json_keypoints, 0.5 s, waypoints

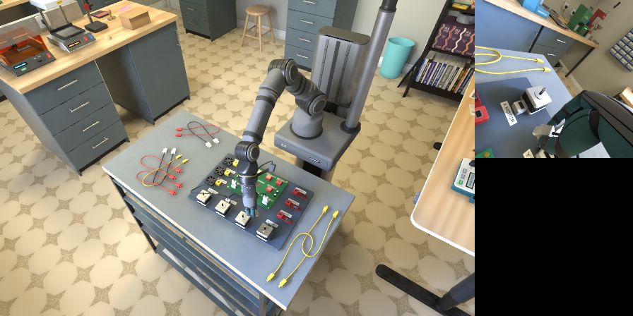R 581 87 915, -10 10 -99, 89 45 -4, 6, tips 13 26 104, 13 51 105, 5 37 57. Base. Camera 1006 405 1758, -51 -45 -73, -62 78 -5
{"arm": {"points": [593.3, 75.3, 1034.3, 569.9, 81.4, 916.0, 592.7, 92.9, 914.9], "thumb": [12.6, 26.2, 104.1], "index": [13.1, 51.5, 104.8], "middle": [4.9, 37.2, 57.3]}, "base": [0.0, 0.0, 0.000]}

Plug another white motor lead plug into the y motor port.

{"arm": {"points": [588.0, 74.9, 1053.9, 567.0, 82.2, 935.5, 584.9, 91.2, 934.6], "thumb": [13.7, 39.0, 99.9], "index": [15.0, 39.6, 100.4], "middle": [5.0, 37.2, 53.7]}}
